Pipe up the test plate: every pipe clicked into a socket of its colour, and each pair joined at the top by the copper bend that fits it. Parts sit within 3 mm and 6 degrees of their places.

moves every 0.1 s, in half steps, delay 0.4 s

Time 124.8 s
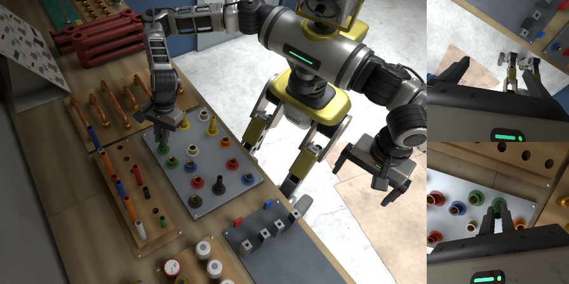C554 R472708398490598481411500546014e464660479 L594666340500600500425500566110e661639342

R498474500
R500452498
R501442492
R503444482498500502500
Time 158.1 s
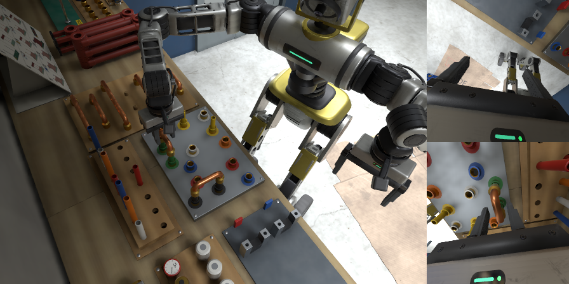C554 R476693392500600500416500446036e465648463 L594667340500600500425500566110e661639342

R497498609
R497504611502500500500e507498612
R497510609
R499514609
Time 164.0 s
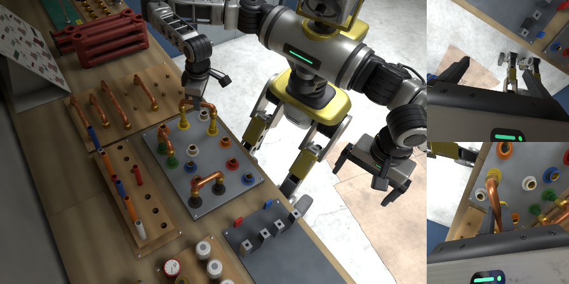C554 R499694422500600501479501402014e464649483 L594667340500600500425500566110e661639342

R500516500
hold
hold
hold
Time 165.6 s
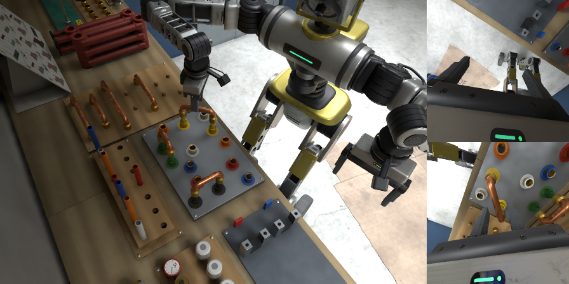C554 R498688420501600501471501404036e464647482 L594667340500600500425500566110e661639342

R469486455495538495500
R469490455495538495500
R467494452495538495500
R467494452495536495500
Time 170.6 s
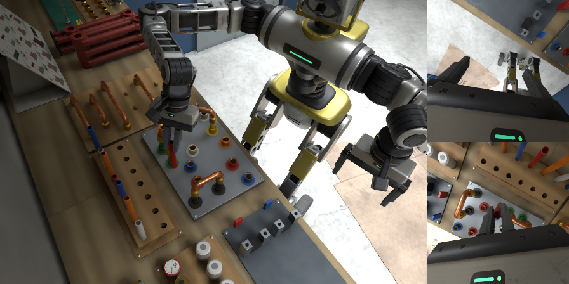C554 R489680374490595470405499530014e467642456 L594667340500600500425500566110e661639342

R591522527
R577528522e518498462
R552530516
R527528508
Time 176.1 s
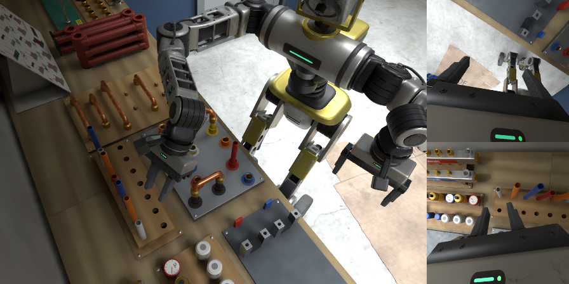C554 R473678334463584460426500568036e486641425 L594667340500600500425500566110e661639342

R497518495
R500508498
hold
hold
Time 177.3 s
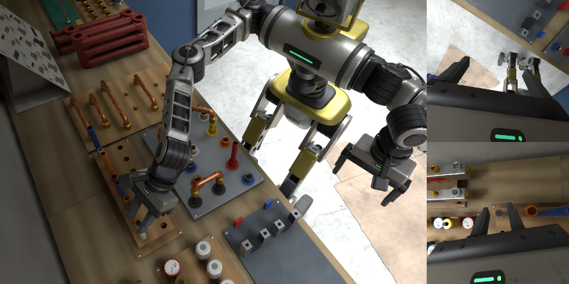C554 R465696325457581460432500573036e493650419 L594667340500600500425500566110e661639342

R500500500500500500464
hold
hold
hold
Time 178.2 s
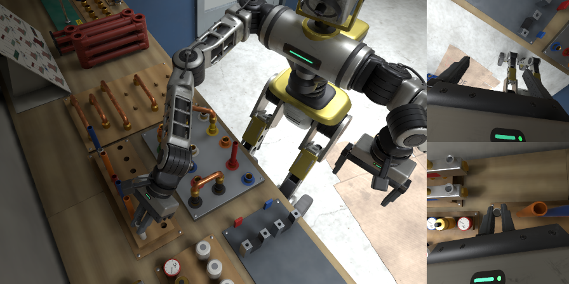C554 R465699325457581460432500573014e493651419 L594667340500600500425500566110e661639342

R509426522500488500500
R516440541500478500500
R521454560500468500500
R527460573500464498500
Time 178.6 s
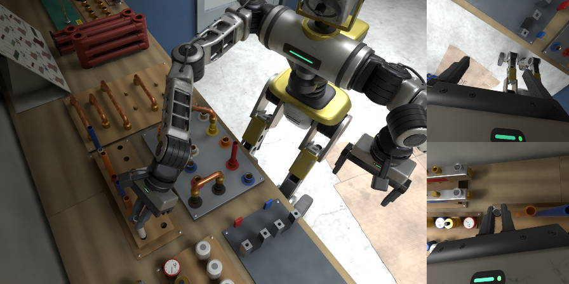C554 R465688325457581460432500573014e492644420 L594667340500600500425500566110e661639342

R530466580500462498500
R532468580502460498500
R532474582502460500500
R532476582500460500500
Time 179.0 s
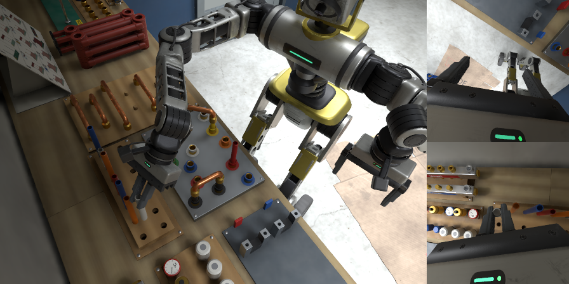C554 R469675335464580453420500560014e478640434 L594667340500600500425500566110e661639342

R531480584500462498500
R531482584502462498500e477496583
R533484584502460500500e480502586
R533484586500460500500e487506581
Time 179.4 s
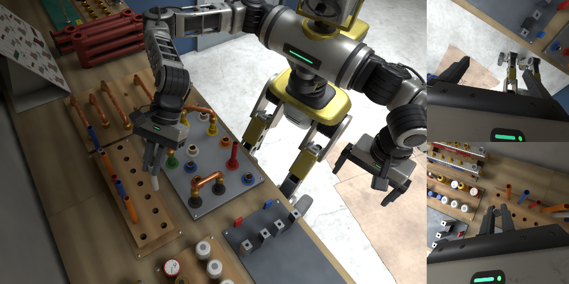C554 R476668352479581445406499535014e469639453 L594667340500600500425500566110e661639342

R533486588500460498500
R533488588502460498500
R533490586502460498500
R533494588500462498500
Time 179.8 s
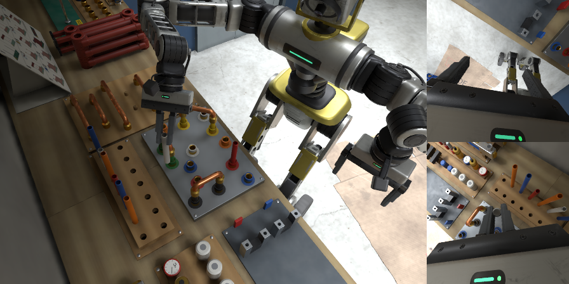C554 R483664370495581441400499507014e464640471 L594667340500600500425500566110e661640342

R532496590500462498500
R532498590500460500500
R534502590502460500500
R534506590502460498500
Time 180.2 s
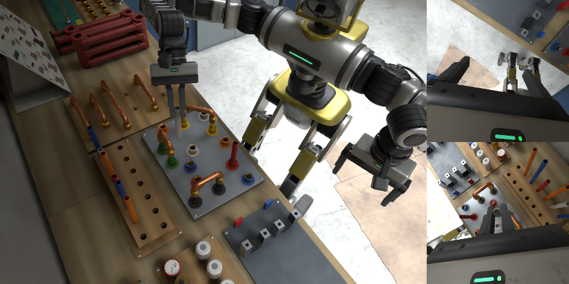C554 R490661388512581442402500479014e464642487 L594666340500600500425500566110e660640342

R532512590500460498500e527506573
R530518590500460498500e532504578
R529530586502460500500
R526544577502462500500
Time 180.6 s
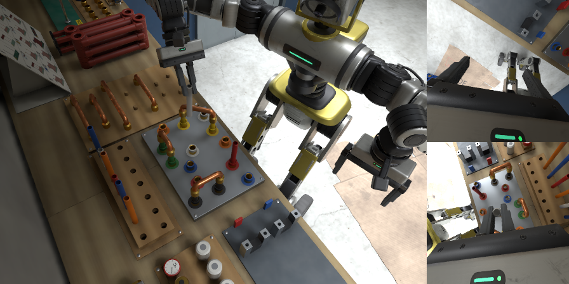C554 R496661405526581447410499455014e467644499 L594667340500600500425500566110e660640342

R519564558500470498500
R512578536500480498500
R505580517500490500500
R501570504
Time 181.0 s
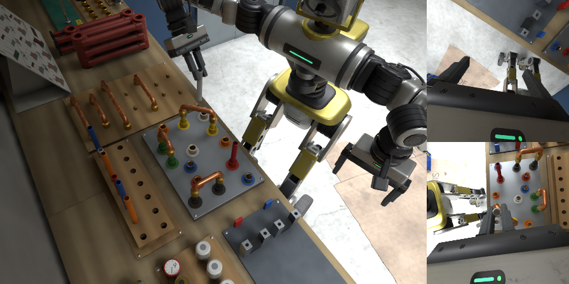C554 R503666426541581458430499429014e475646518 L594667340500600500425500566110e661639342

R500550500
R498532500
hold
R500504500
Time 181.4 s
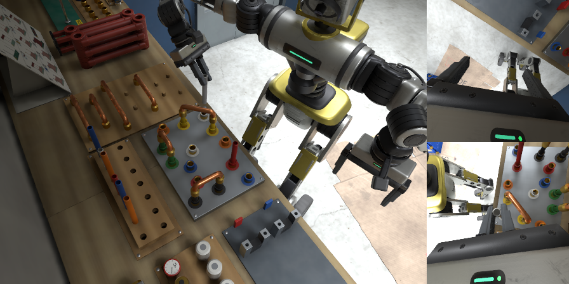C554 R506682433547581464439500421014e480647524 L594667340500600500425500566110e661639342

hold
hold
R498508502
R498518502
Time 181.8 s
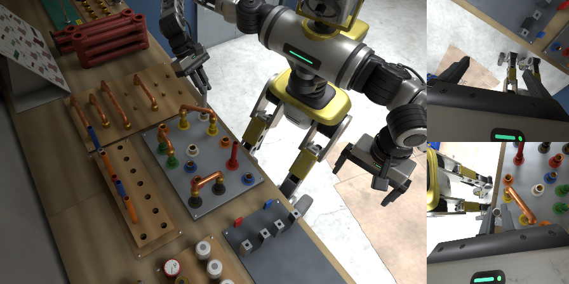C554 R506688433547581464439500421014e480647525 L594667340500600500425500566110e661639342

R498524500
R500526500
R500528500
R500530500
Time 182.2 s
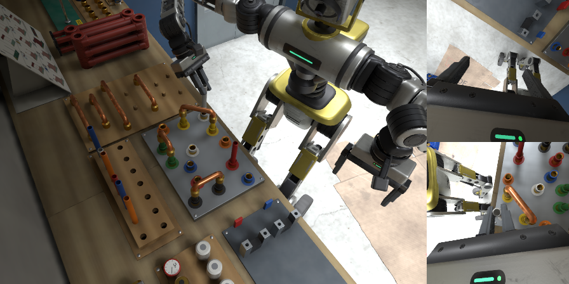C554 R505690433547581464439500421014e480648525 L594667340500600500425500566110e661639342

R500526500
R500524500
R500526500
R500530500
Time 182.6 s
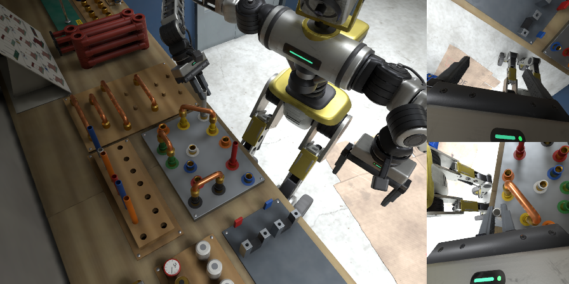C554 R505695433547581464439500421014e480648525 L594667340500600500425500566110e661639342

R500532500
R500530500
R500520500
R500510500
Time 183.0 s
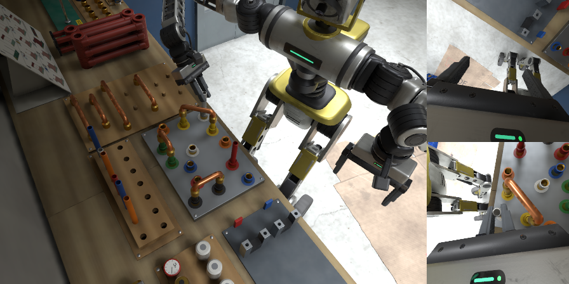C554 R505696433547580463439499421014e480648525 L594667340500600500425500566110e661639342

R500502498
R500496500
R500494500
hold
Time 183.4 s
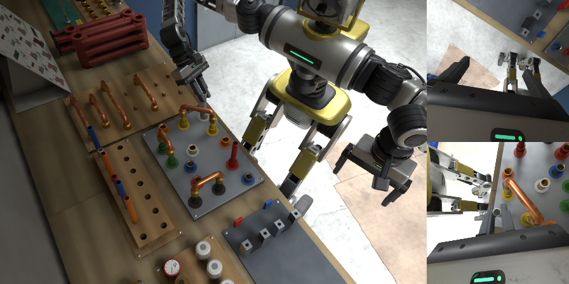C554 R505696433547580463439500421014e480648525 L594667340500600500425500566110e661640342

hold
hold
R500496500500498500522
R500498500
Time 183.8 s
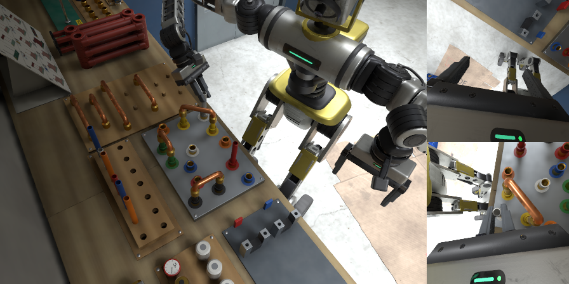C554 R505696433547581464439500421014e480648525 L594666340500600500425500566110e661640342

hold
R498496502
R500472502
R498444498500502500500
R493426493502512502500
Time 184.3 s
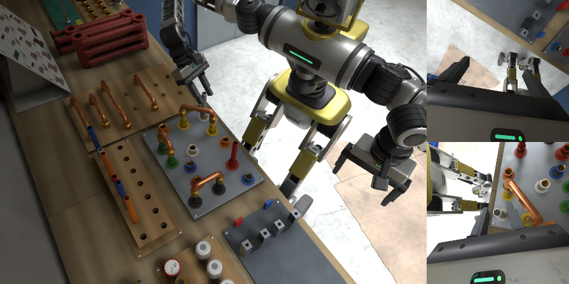C554 R505696433547581465440500420036e480648525 L594666340500600500425500566110e661639342

R482420485502522502500
R472434475502530502500
R463452468502534502500
R455466463504536503500
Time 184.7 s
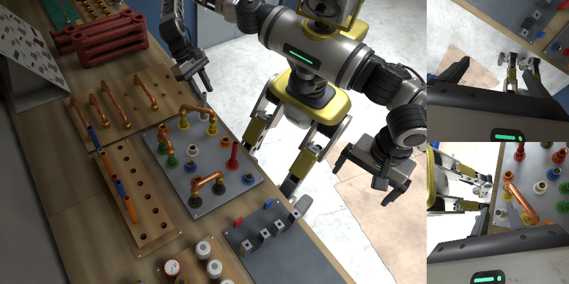C554 R505688433546581464438500421036e480647525 L594667340500600500425500566110e661639342

R450474460504538501500
R446480457504538501500
R446486457504538503500
R446490457504538503500e481494467 Le500502500
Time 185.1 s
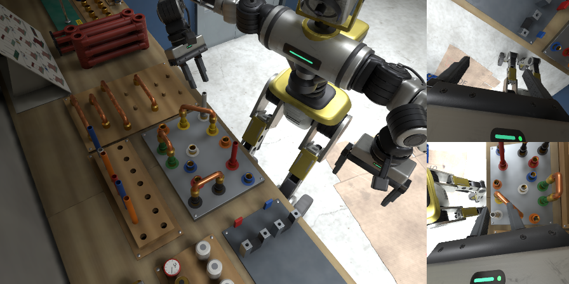C554 R498675427535583456422500437036e477647521 L594667340500600500425500566110e661639342

R446494457502538502500
R444498457504538503500
R444500459504538501500
R446502459504538501500
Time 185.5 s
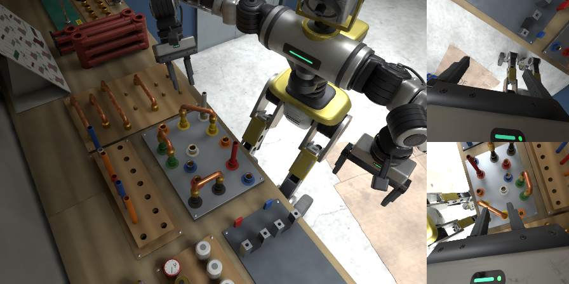C554 R487671418521584451408501461036e472647513 L594667340500600500425500566110e661640342

R446504459504538503500
R446506459504538501500
R446506459504538501500
R445508461504538501500
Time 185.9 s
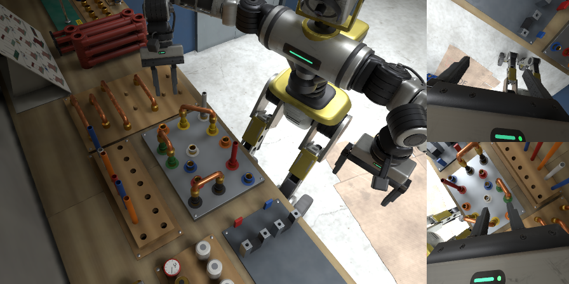C554 R475670409506586449401501489036e468647504 L594667340500600500425500566110e660640342

R447510461504536501500
R447514461504536501500
R447514461502538498500e494494448
R447516463502538498500e496490449
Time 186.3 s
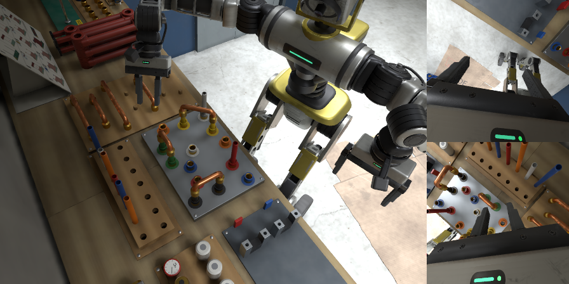C554 R463671401492587452401500517036e465646494 L594667340500600500425500566110e660640342

R447516463502538498500
R449520464504538499500
R451522464504538499500
R453526466502538498500
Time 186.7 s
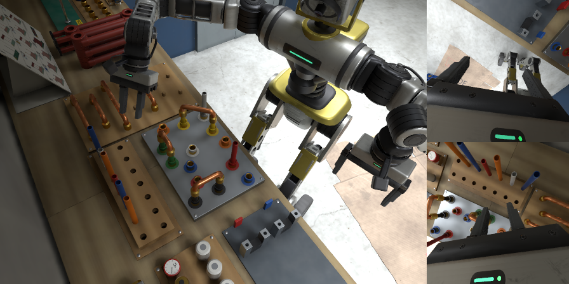C554 R452674392481589458410501543036e464645483 L594667340500600500425500566110e660640342

R455530467502536498500
R460532471502534498500
R467532477502530498500
R478530484500520500500
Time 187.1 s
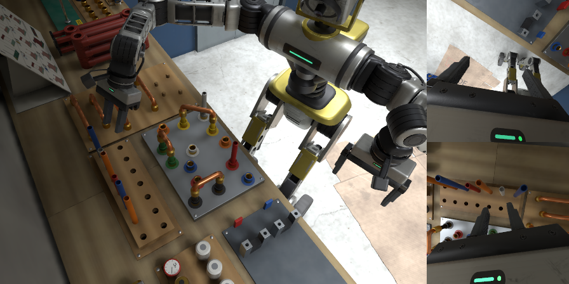C554 R441679385472590468426500567036e464645471 L594667340500600500425500566110e661640342

R487526492500510500500
R494516497500504500500
hold
R500500500
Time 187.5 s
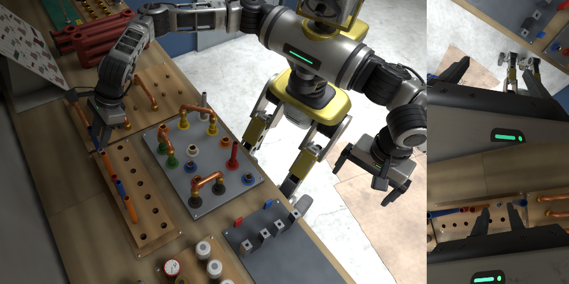C554 R433685380467591476442500581036e465647462 L594667340500600500425500566110e660640342

hold
R500504500
R500526500
R500550500
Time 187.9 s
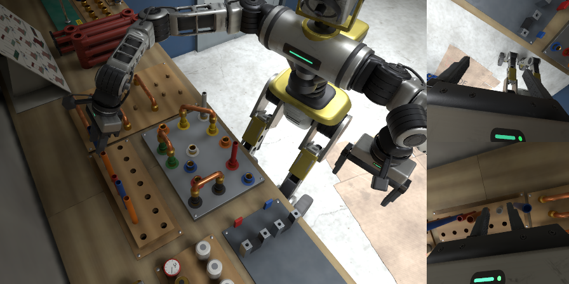C554 R432688378466591478446500584036e466648460 L594667340500600500425500566110e661640342

R500556502
R502544500
R502524500
hold
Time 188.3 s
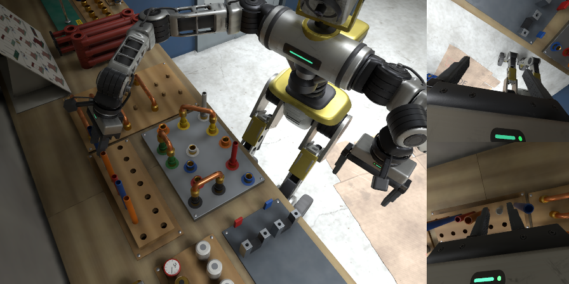C554 R431694378466591478446500584036e466650461 L594667340500600500425500566110e661640342

hold
R500500500500500500464
hold
hold
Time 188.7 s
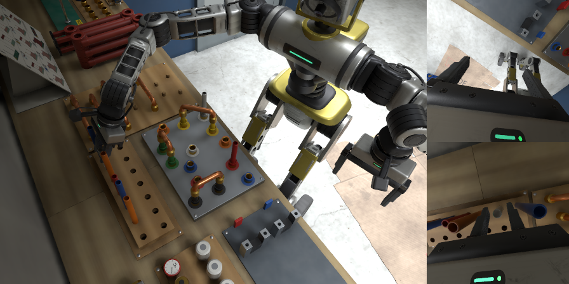C554 R432700378466591478446500584036e466653461 L594667340500600500425500566110e661640342

hold
R500496500
R500472500
R502446500
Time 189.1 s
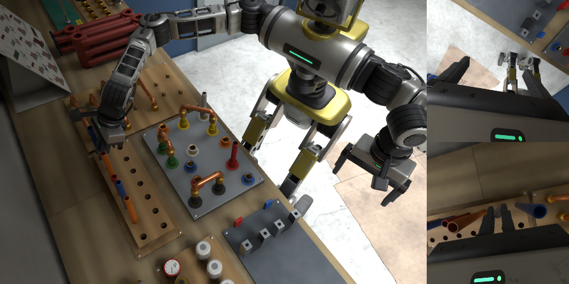C554 R432700378466591478446500584014e466653461 L594667340500600500425500566110e661640342

R512426502
R525418508500498500500
R546420515500496500500
R568430521500494500500
R581442525500492500500
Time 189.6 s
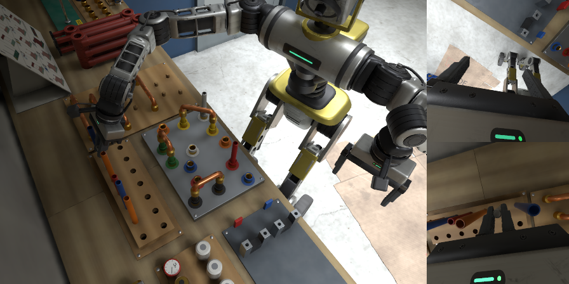C554 R432692379466591478446500584014e466649461 L594667340500600500425500566110e661640342

R589452526502492498500
R593462527502494498500
R597470527500494498500e500480514
R599476530500492498500
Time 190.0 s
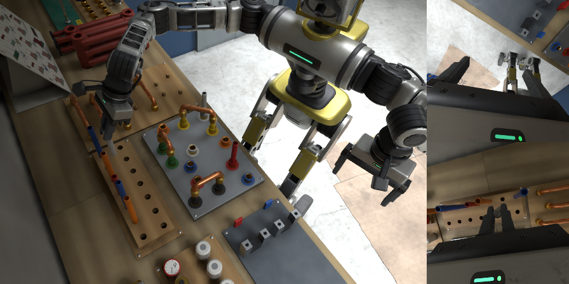C554 R443676382466591476443500582014e465643466 L594667340500600500425500566110e661640342

R601482530500492500500
R601492530500494500500
R601502528502494498500
R595520527502492498500
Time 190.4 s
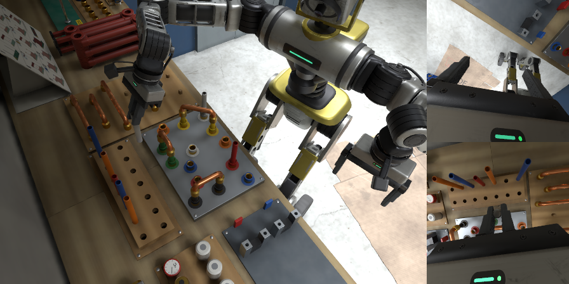C554 R463668388468591475439500579014e465639469 L594667340500600500425500566110e661639342

R583536523500494498500
R554556517500496498500
R527570508
R510572504
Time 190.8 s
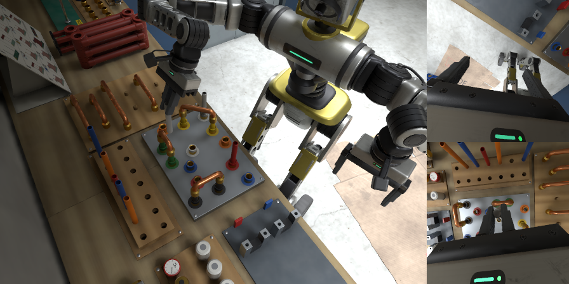C554 R485667394469591473435500576014e465638467 L594667340500600500425500566110e661640342

R504564501
R500546500500498500500e499514506
R500528500e499504506
R500510498e500504500
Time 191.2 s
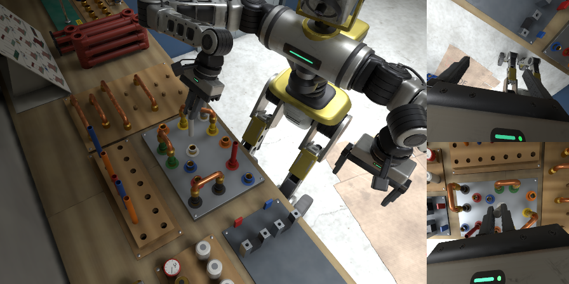C554 R495679397470591473433500574014e465644466 L594667340500600500425500566110e661640342

hold
R500500500
hold
hold
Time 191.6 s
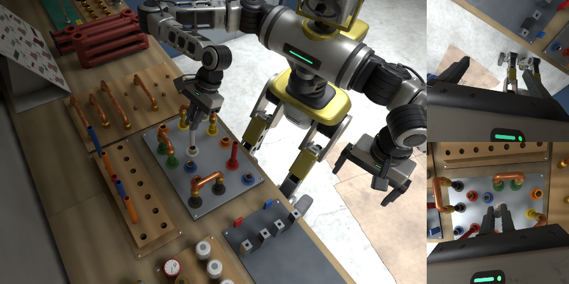C554 R495688397470591472432500573014e465646466 L594667340500600500425500566110e661640342

R500508500
R500518500
R500526502
R500526500
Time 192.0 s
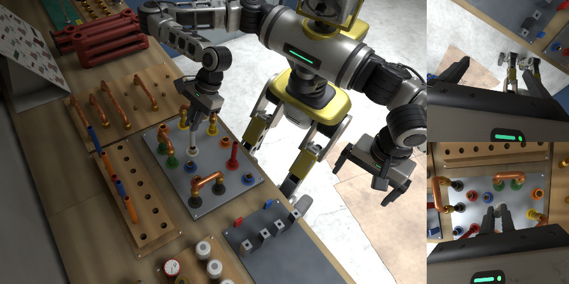C554 R495688397470591472432500573014e465647466 L594667340500600500425500566110e661639342

R500528500
R500532500
R500530500
R500528500
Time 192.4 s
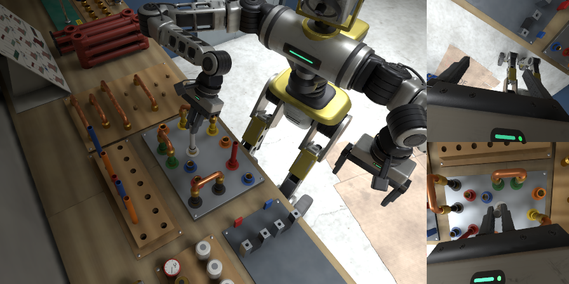C554 R495693397470591472432500573014e464649467 L594667340500600500425500566110e661639342

R500534502
R498540500
R498540500
hold
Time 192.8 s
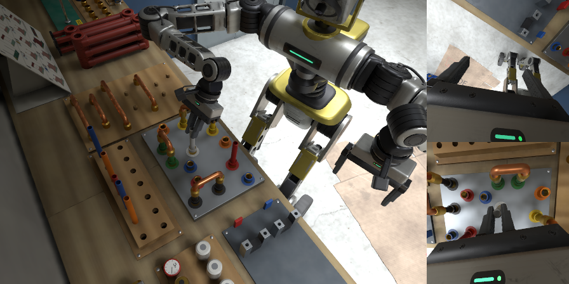C554 R495697397469591472432500574014e465652467 L594666340500600500425500566110e661639342

R498528500
R498514500
R498504500
R500496502
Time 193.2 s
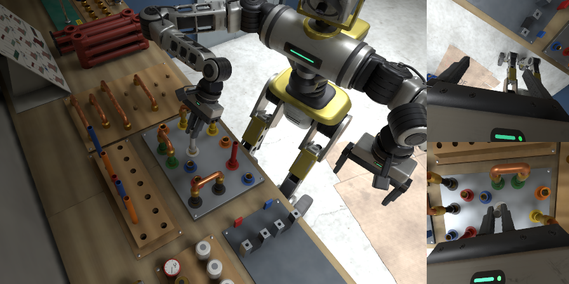C554 R495697397469591472432500574014e465652467 L595667340500600500425500566110e661639342

R500494502
hold
hold
hold
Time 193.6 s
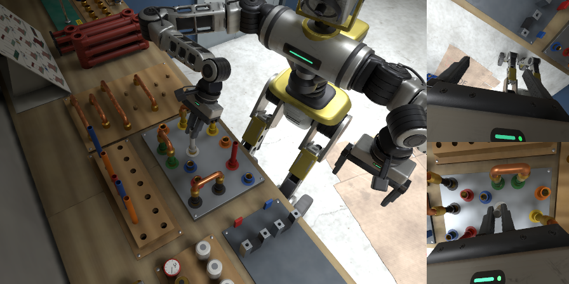C554 R495697397470591472432500573014e465652467 L594667340500600500425500566110e661640342

R500498500500500500522
R500500500
hold
R500494500
R500470500
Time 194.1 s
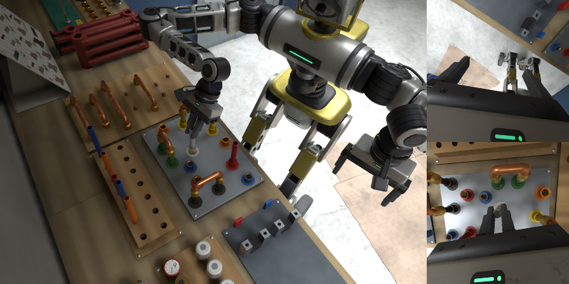C554 R495697397470591472432500573014e465652467 L594666340500600500425500566110e661639342

R498444500e499468494
R491428493502502500500e501460492
R480424483500504500500e504462488
R457434465500506500500e504468488
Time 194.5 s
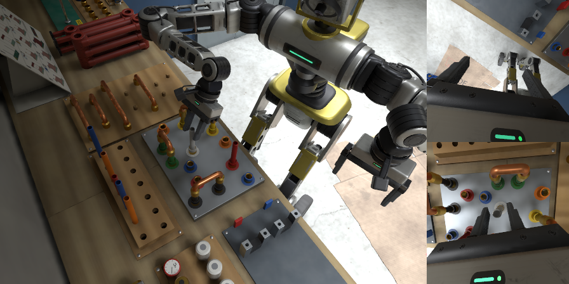C554 R495694397470591472432500573036e464651467 L594667340500600500425500566110e661639342

R437446450500506500500
R423462439500506500500
R419476435500508500500
R416490432500508500500
